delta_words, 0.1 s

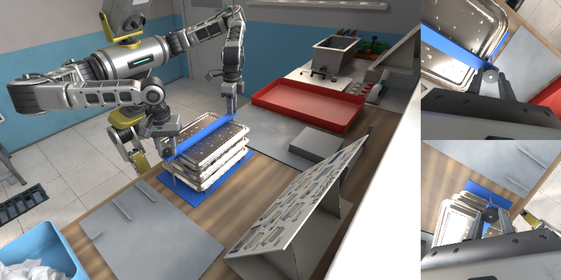R -169 459 551, 0 100 0, -100 0 3, 32. L 55 459 795, 0 100 0, 38 0 92, 32. Base. Camera 1448, -4 61 79, 100 7 0

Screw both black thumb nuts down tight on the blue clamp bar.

R cw 25 close 32 L right 0 cw 25 close 10 B500500500
